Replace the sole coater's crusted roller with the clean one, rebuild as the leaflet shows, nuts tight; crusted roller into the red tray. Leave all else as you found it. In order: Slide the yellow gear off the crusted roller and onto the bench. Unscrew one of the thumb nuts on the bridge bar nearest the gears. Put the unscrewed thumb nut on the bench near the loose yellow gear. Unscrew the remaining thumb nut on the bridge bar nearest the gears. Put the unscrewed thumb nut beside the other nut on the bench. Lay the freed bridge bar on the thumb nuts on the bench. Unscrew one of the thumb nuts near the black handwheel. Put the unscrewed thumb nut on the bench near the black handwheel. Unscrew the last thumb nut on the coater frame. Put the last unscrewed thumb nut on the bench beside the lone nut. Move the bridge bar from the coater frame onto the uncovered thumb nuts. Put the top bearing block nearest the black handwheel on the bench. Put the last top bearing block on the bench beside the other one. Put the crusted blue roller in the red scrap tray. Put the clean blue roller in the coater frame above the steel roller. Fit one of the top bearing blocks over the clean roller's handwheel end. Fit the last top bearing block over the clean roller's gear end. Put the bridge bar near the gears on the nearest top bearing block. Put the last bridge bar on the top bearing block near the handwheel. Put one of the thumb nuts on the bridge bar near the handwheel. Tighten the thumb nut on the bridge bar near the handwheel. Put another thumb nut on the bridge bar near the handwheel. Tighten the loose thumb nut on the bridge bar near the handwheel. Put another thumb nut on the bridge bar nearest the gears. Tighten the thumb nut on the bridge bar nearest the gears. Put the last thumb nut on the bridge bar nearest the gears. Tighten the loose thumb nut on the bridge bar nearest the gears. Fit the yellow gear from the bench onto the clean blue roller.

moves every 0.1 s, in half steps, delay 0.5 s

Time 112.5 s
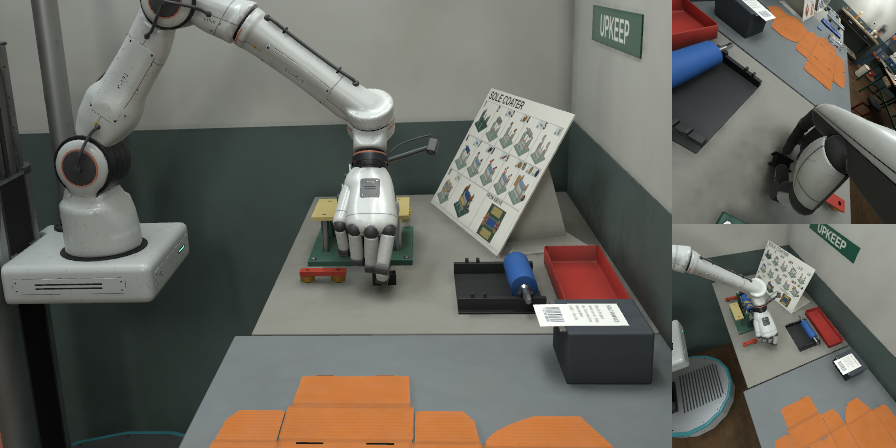C517 R512631604502599513489513401011t524544655i525589657m509563595r486558585l469557577e423509644

R497416521488424495500r499501502
R496412532489416497500m500500502
R495416545489414497500r500501501
R495428551489420499500m500500501r500500501
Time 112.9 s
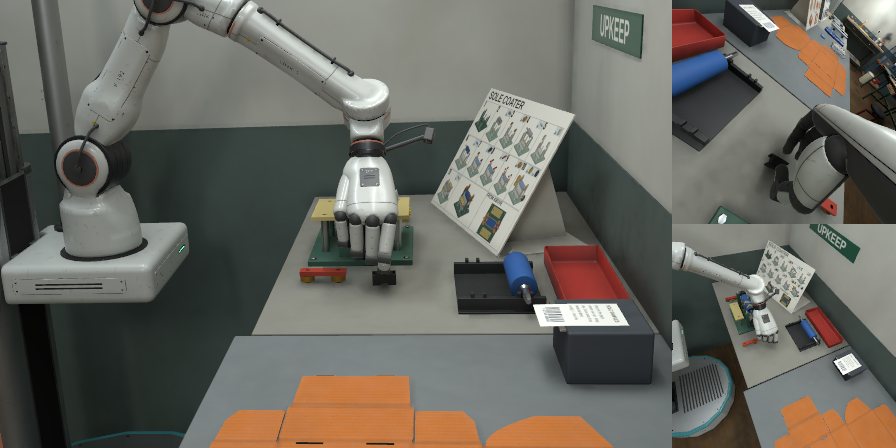C517 R512625604501599512499512401010t524545655i525589657m509563602r487556591l470556584e420507645

R496442553492430500500
R496454553494438502500
R496462555495440503500
R496468555495442503500
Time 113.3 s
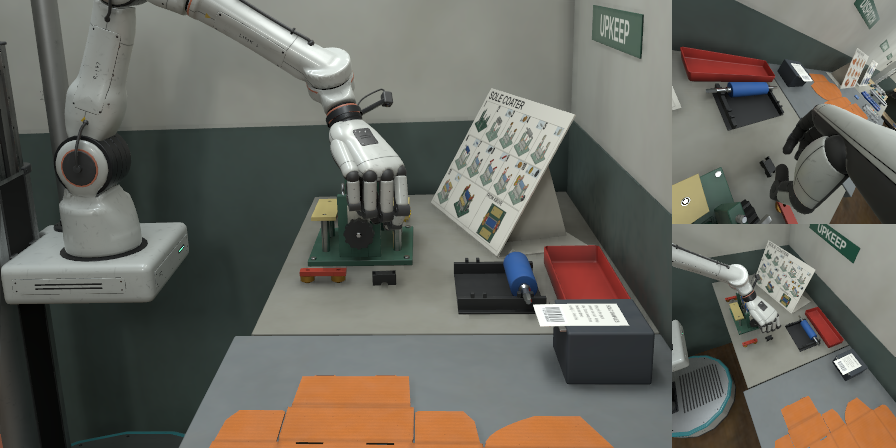C517 R512607609499600502554502416009t524545655i525589657m509562605r486557593l469556584e401498648

R496474555497446505500
R497478557498446507500
R498480561498444507500
R496484563498444507500
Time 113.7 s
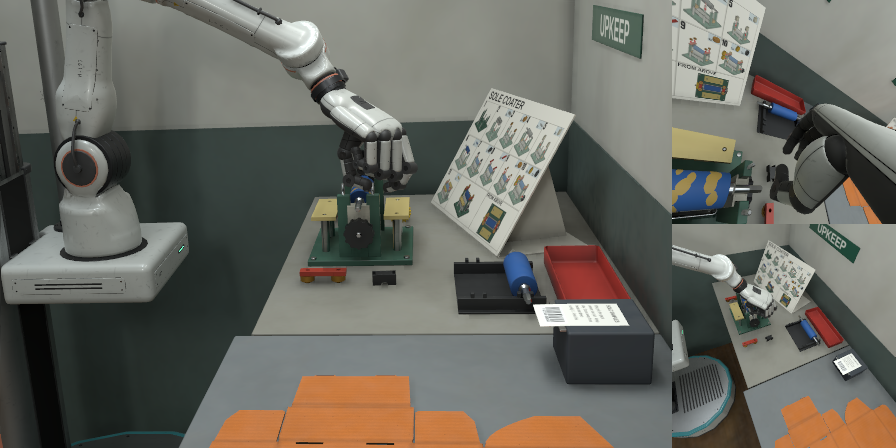C517 R511595620499600493589498455009t524545655i525589657m509562605r486557594l469556584e386495651

R496488569496438509500
R496492576495434514500
R495496582494428516500
R495500590495422518500
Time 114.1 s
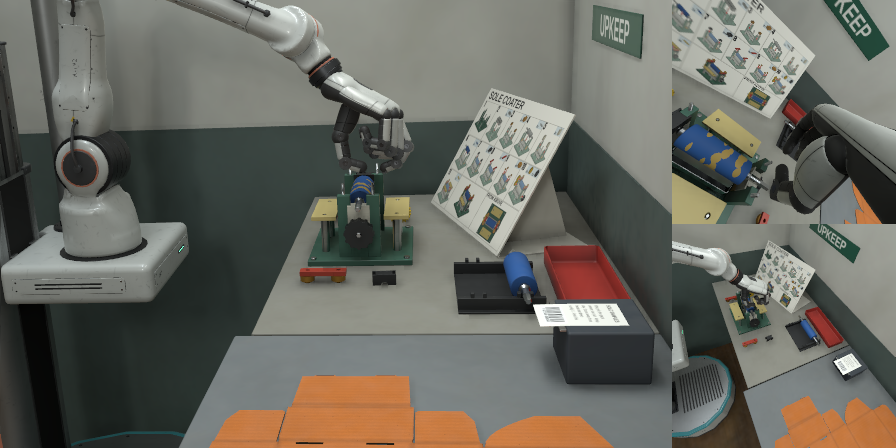C517 R510590632499599487600501495009t524545655i525589657m509562605r486557594l469556584e380494652

R494508595496418522500
R495516597495418526500
R495526588495422526500
R496538578495426526500
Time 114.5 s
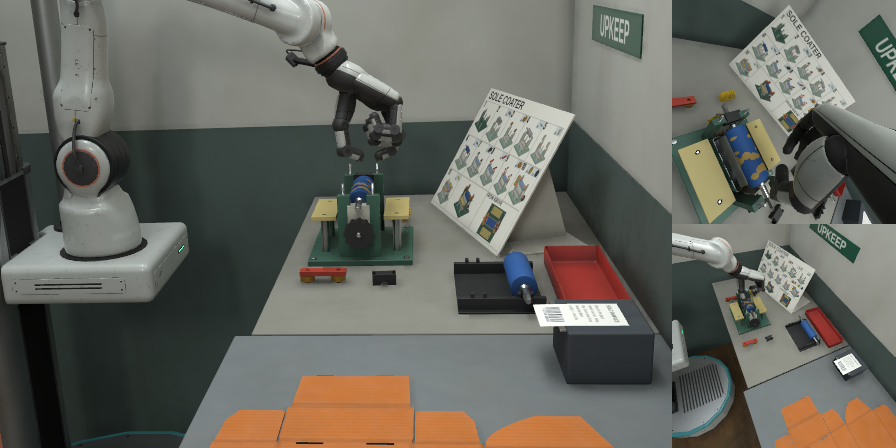C517 R509587647499598479591510541009t524545655i525589657m509562605r486557594l469556584e382494652

R496542555496442524500
R497538528498468515500
R496528507502488508500
R496514501503496503500
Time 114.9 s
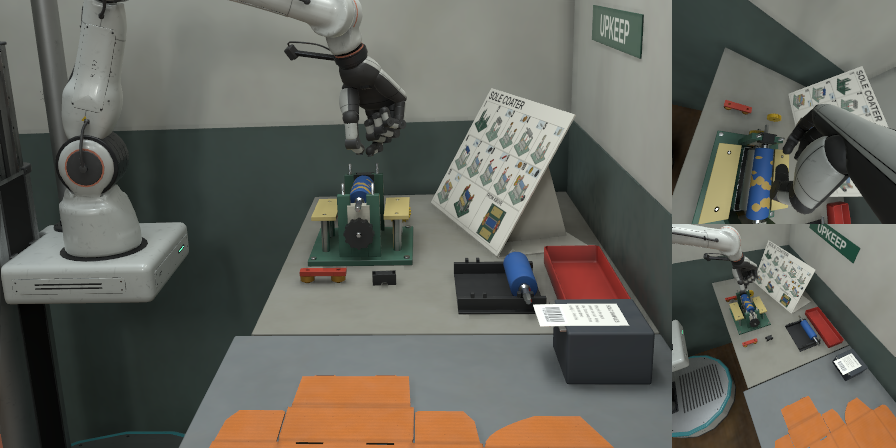C517 R508589666499596471548526584009t524545655i525589657m509562605r486557594l469556584e395496653

hold
hold
hold
R498506499
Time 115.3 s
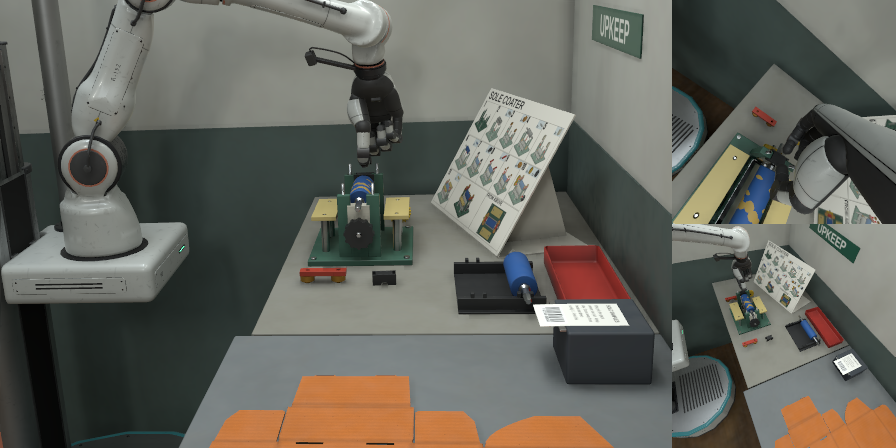C517 R508597676498594466511534593009t524545655i525589657m509562605r486557594l469556584e410501656

R498516499
R499518498
R498514499
R498508499
hold
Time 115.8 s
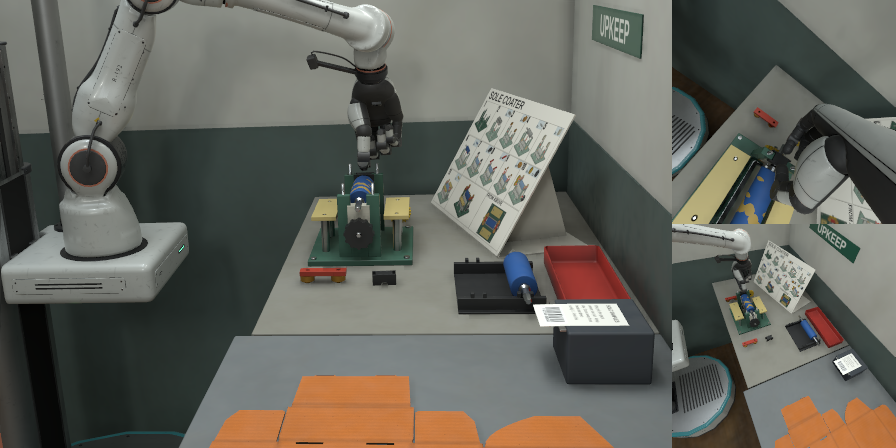C517 R508599676497594467510533594009t524545655i525589657m509562605r486557594l469556584e412502656

hold
Rt500502500i500497500
Rt500505500i500495500
hold
